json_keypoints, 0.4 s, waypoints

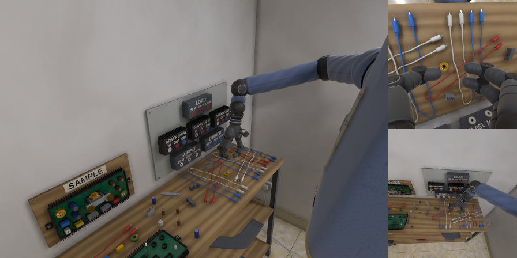R 646 -362 121, -3 29 -96, 22 94 27, 38, tips 0 -31 159, 15 29 160, -15 29 160. Base. Camera 113 538 750, 60 -70 -40, -77 -63 -6
{"arm": {"points": [649.5, -396.2, 235.6, 639.4, -388.8, 112.8, 651.9, -334.7, 128.6], "thumb": [0.0, -31.2, 158.7], "index": [15.2, 29.1, 159.8], "middle": [-15.2, 29.1, 159.8]}, "base": [0.0, 0.0, 0.000]}

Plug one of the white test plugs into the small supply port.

{"arm": {"points": [660.3, -377.7, 223.7, 652.9, -382.0, 100.5, 661.5, -325.8, 111.7], "thumb": [0.0, -31.4, 158.4], "index": [15.2, 29.3, 159.9], "middle": [-15.2, 29.3, 159.9]}}
